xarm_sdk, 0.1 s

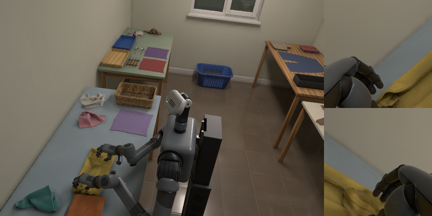R 509 -79 852, 44 -10 -89, 87 -18 45, 34, tips 17 21 123, 26 72 124, 6 72 124, -15 72 121. L 537 160 861, 41 -7 -91, -90 15 -41, 34, tips 17 -22 124, 26 -72 125, 6 -72 124, -15 -72 121. Base. Camera 51 1061 2098, 8 -82 -57, -98 -16 9
right.set_servo_cartesian([508.5, -79.4, 852.1, 153.2, 0.5, 77.8])
right.set_gripper_position(303)
right.move_thumb(17.0, 21.3, 123.3)
right.move_index(25.8, 71.9, 124.5)
right.move_middle(5.6, 72.2, 124.5)
right.move_ring(-14.8, 71.8, 120.6)
left.set_servo_cartesian([536.7, 159.9, 860.7, -155.5, -0.1, -99.4])
left.set_gripper_position(300)
left.move_thumb(17.0, -21.7, 123.6)
left.move_index(25.8, -72.2, 125.0)
left.move_middle(5.6, -71.9, 124.4)
left.move_ring(-14.8, -72.2, 120.6)
base.move(0.0, 0.0, 0.0)

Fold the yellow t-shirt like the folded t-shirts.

right.set_servo_cartesian([505.4, -79.7, 859.8, 155.0, 0.8, 77.8])
right.set_gripper_position(304)
right.move_thumb(17.0, 21.2, 123.5)
right.move_index(26.2, 72.1, 124.3)
right.move_middle(5.6, 72.3, 124.4)
right.move_ring(-14.4, 72.0, 120.5)
left.set_servo_cartesian([534.4, 159.1, 869.4, -157.1, 0.2, -99.4])
left.set_gripper_position(299)
left.move_thumb(17.1, -21.8, 123.7)
left.move_index(25.8, -71.3, 124.9)
left.move_middle(5.6, -72.5, 124.6)
left.move_ring(-14.8, -72.3, 120.6)
